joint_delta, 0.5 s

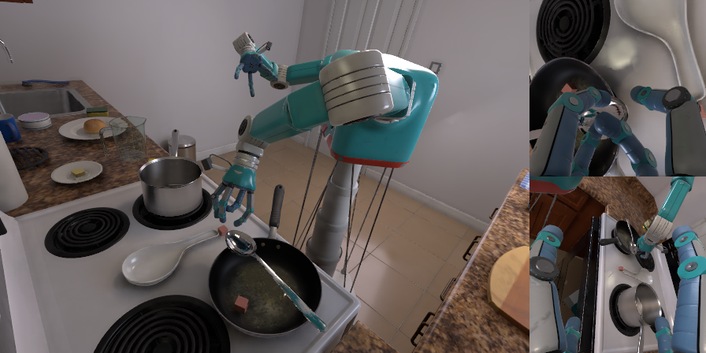R joints 56 39 -28 101 122 -77 43, 392 -50 345, -33 86 -39, 93 36 2, 126, tips 0 -73 123, 72 0 123, 0 72 123, -72 0 123. L joints 88 80 -111 122 -122 80 44, 405 462 123, 21 53 -82, 91 -41 -3, 39, tips 0 26 123, 18 0 123, 0 -26 123, 15 0 95. Torso joints 574. Camera 334 966 551, -1 -86 -52, -99 -5 10

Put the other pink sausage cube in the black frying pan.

R498499499500499500498500 L452293464588329637677501i500500500m500500501r500500501 T502
